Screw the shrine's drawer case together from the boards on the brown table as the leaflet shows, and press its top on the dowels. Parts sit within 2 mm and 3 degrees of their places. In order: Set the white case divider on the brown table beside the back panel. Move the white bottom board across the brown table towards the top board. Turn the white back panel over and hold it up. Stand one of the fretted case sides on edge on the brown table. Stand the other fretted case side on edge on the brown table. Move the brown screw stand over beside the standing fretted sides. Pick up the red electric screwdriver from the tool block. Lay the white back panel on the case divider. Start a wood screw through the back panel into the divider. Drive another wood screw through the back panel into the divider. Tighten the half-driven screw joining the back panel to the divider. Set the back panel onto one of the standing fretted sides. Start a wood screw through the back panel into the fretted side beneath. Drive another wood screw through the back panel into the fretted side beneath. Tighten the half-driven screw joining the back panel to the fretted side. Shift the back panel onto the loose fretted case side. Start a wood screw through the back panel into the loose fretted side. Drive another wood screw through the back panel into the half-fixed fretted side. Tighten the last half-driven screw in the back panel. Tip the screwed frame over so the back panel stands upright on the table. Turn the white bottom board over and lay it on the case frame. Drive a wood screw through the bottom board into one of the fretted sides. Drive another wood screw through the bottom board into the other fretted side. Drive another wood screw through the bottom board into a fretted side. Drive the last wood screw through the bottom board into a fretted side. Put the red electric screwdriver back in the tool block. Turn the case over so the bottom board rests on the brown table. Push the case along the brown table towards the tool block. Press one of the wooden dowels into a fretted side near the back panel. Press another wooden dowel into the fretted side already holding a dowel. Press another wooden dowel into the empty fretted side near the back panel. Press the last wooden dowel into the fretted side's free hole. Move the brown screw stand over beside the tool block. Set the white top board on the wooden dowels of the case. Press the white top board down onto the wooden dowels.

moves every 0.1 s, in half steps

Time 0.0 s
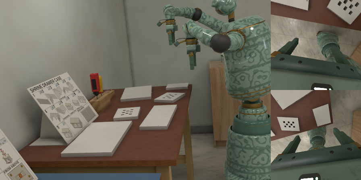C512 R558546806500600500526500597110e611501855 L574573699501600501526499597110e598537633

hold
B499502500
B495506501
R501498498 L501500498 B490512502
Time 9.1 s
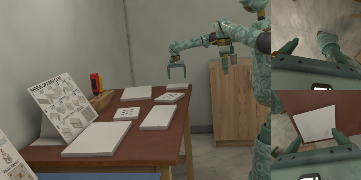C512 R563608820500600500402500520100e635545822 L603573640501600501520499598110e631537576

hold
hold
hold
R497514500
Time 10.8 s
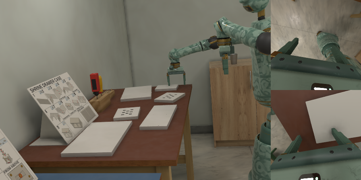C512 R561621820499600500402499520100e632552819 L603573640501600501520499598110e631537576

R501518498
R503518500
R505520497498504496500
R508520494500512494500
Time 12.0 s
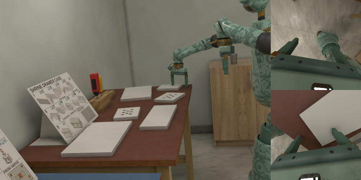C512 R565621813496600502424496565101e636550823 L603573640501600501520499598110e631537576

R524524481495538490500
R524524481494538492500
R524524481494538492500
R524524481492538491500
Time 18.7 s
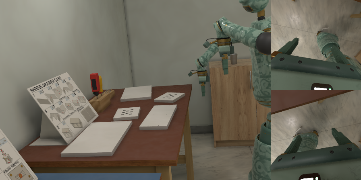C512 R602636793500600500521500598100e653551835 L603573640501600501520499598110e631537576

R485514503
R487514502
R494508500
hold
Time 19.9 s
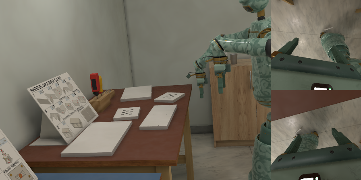C512 R600639793500600499521501598100e651552834 L595593631502600501533499595110e639543572

L494612476500522503500
L509616492500522503500
L519618503500524503500
L523620507500524503500
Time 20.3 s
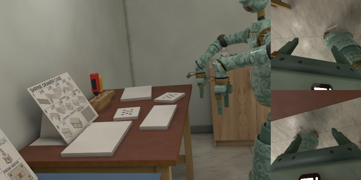C512 R600639793500600499521501598100e651552834 L595621627501600500549499587110e639546572

L525620505502522501500
L526620506502522501500
L526620509502524501460e458536522
L533616517502524501460e450538528
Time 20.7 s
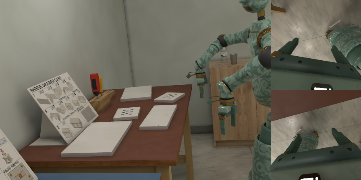C512 R600639793500600500521500598100e651552834 L601647628501600500563499577105e632552576

L537612524502522501460e450548534
L544612529500522500500e458562538
L547612532499522502500e464572543
L548610533500522503500e470576548
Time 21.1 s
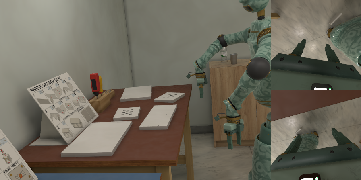C512 R600639793500600499521500598100e651552833 L609672633501600499575500566065e622565584

L547608534502522501500
L545608533502522501500
L547608532500522500500
L545604530500522500500
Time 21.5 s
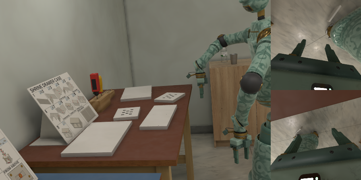C512 R600639793500600499521500598100e651552833 L619695640500600500585500553065e619582596

L541596529502520501500
L530572523502514501500
L520546514500510500500
L510520506e500516518
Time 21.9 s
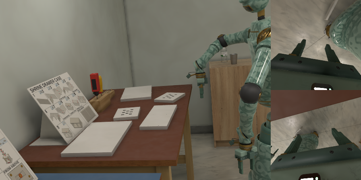C512 R600639793500600499521500598100e651552833 L626711645500600500590500543065e621595606

L503506503e496504507
Le497500500
L500498500
hold
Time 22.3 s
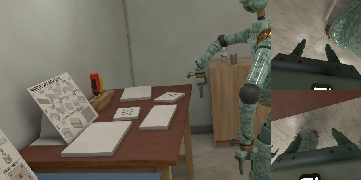C512 R600639793500600499521500598100e651552834 L626713645500600500591500542065e621595607

B500499499
B499493494
B497482483
B494470472
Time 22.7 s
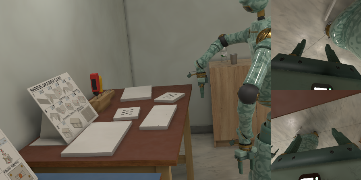C512 R603639798500600500523500597100e655552838 L626713650501600500592499540065e620595612

L500496503499500502500 B492461463
L502498501 B491455459
B491454457
B492457460
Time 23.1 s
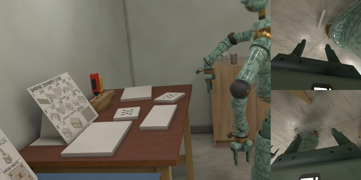C512 R620639822500600500532500595100e679552858 L628712672500600500595500531065e618595638

B494464466
B496474476
B498486488
hold
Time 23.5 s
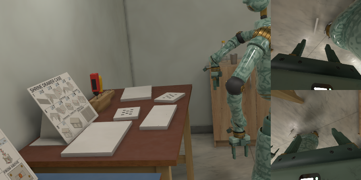C512 R636639842500600499541501591100e695552870 L631712691500600500598500522065e618596655

hold
hold
hold
hold
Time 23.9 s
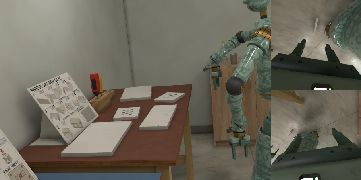C512 R636639842500600499541501591100e695552870 L631712692500600500598500522065e618595655

hold
hold
R500504500 L500504500
R500512500e503520503 L503512500e509516489
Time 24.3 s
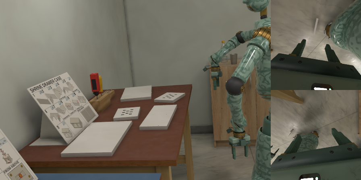C512 R636639842500600499541501591100e695552870 L631713691500600500598500522065e618596655

R501524498e503536505 L503522500e513530482
R503532500e504548508 L503530500e511540481
R500540500e501552508 L500538500e510546485
R502550501498500499500e499558507 L500548500500500500500e512554489
